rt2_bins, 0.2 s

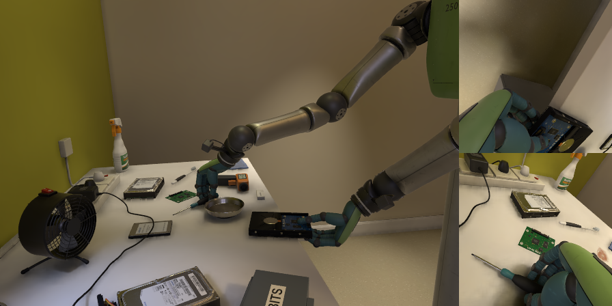R 720 -275 17, 19 9 -98, 44 -90 0, 15, tips 11 26 126, 21 57 123, 2 55 122, -13 66 121, -27 70 109. L 527 -25 4, 84 -54 -6, -4 -18 98, 10, tips 16 -30 126, 22 -57 125, 4 -54 121, -12 -53 120, -28 -62 109. Camera 878 607 373, -25 -94 -24, -96 27 -4

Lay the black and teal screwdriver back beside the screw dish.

0 128 128 128 128 128 128 205 128 126 128 128 129 128 127 130 128 128 129 128 128 130 128 128 128 128 128 128 128 255 128 128 128 128 128 128 128 128 128 128 128 128 128 128 128
